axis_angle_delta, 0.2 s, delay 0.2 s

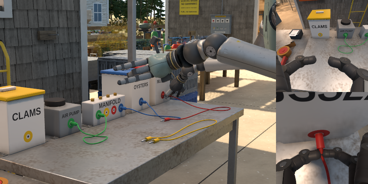R 611 -654 839, 54 -37 -75, -41 -90 15, 0, tips 0 -10 126, 23 89 140, 0 7 127, -23 85 142. L 573 388 1102, 90 -20 -38, -27 -95 -14, 22, tips 0 21 129, 23 -99 132, 0 -19 131, -23 -100 131. Base. Camera 260 1672 1286, 22 -96 -17, -97 -22 0

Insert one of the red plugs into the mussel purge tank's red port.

right position: -0.1 0.0 0.4; rotation: 0.19 -0.93 -0.30 0.7; thumb: 0.0 1.5 -0.8; index: 0.0 0.2 -0.2; middle: 0.0 -2.6 -1.7; ring: 0.0 -0.2 0.1
left position: 0.3 -0.2 -0.1; rotation: 0.13 0.99 -0.03 0.2; thumb: 0.0 0.0 0.0; index: 0.0 -0.4 -0.4; middle: 0.0 -0.1 0.0; ring: 0.0 -0.3 -0.3
base: 0.0 0.0 0.1
